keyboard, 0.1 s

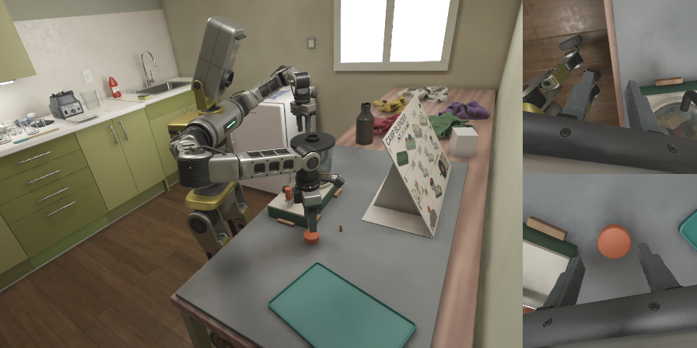R 82 559 722, 1 100 1, 8 1 -100, 64. L 131 460 1222, 0 100 0, 57 0 -82, 39. Base. Camera 1589, -5 47 88, 99 12 0

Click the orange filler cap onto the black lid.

R> f6 s1
